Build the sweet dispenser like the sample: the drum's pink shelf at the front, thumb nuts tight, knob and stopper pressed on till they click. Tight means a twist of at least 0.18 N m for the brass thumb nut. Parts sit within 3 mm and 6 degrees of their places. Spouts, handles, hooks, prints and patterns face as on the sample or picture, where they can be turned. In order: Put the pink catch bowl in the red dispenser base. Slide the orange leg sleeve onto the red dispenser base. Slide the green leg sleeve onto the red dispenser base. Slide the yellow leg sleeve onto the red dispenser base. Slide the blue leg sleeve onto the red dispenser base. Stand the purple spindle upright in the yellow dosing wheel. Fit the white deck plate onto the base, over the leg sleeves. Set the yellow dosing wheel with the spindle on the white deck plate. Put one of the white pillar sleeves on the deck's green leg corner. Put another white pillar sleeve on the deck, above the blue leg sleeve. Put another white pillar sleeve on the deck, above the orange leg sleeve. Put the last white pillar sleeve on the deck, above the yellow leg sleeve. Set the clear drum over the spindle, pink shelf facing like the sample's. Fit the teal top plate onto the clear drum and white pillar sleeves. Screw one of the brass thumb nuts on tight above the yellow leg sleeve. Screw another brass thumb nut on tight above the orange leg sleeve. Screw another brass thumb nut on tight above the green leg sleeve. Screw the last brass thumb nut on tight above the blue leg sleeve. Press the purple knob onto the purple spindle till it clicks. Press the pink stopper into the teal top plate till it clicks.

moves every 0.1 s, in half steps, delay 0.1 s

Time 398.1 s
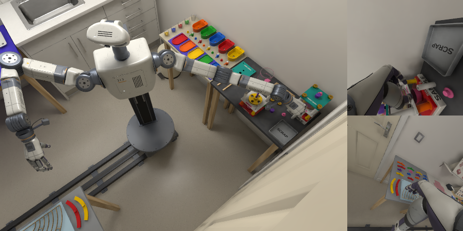C562 R330750328500600500530500405096t515488623i521606624m504606625r487607622l472604602e291693426 L668793407562571532452502588016t515475624i516432625m507456574r490460566l479461559e555757449

R500532500e500542502 L500534500e501542504
R500520500e500530502 L500522500e500530502
R500508500
hold
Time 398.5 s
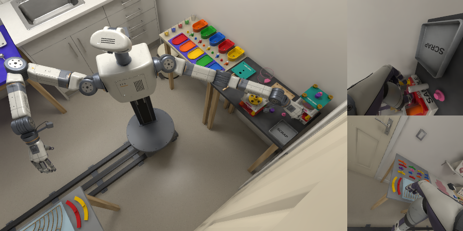C562 R330756328500600500530500405096t515488623i521606624m504606625r487607622l472604602e291700426 L668799407562571532452502588016t515475624i516432625m507456574r490460566l479461559e555764450

hold
hold
hold
L504508501
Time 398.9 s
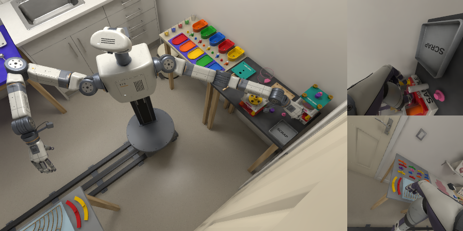C562 R330756328500600500530500405096t515488623i521606624m504606625r487607622l472604602e291700426 L668799407562571532452502588016t515475624i516432625m507456574r490460566l479461559e555763450

L511516501498502500500
L513518503
L514516505
L512514505
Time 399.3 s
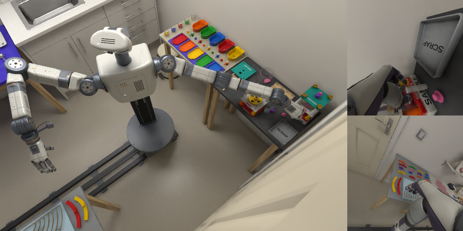C562 R330756328500600500530500405096t515488623i521606624m504606625r487607622l472604602e291700426 L671802407563572531453503588016t515475624i516432625m507456574r490460566l479461559e556761445

L507510504t500496500i500504500
L503506503
L502502501t500496500i500505500
Lt500496500i500505500
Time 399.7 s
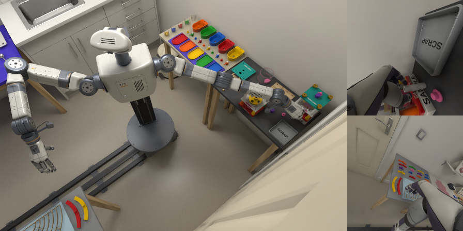C562 R330756328500600500530500405096t515488623i521606624m504606625r487607622l472604602e291700426 L672804408563572531453503588010t515471624i516435625m507456574r490460566l479461559e556758442

Li500505500
Lt499496500i500505500
Lt499496500i500505500
Lt500497499i500503499
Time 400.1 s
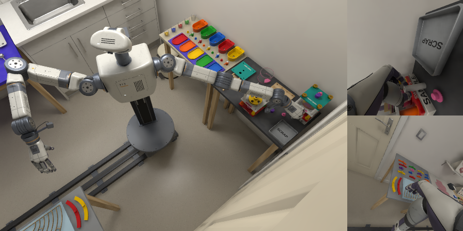C562 R330756328500600500530500405096t515488623i521606624m504606625r487607622l472604602e291700426 L672803408563572531453503588006t515469625i515440626m507456574r490460566l479461559e556758442

Lt501493498i501507497m500500498r500499498l500499499
L500502500t502489496i502511495m500500497r500500497l501500497
Lm500500497l501499497
Lt502489497i502510497m500500497r500500497
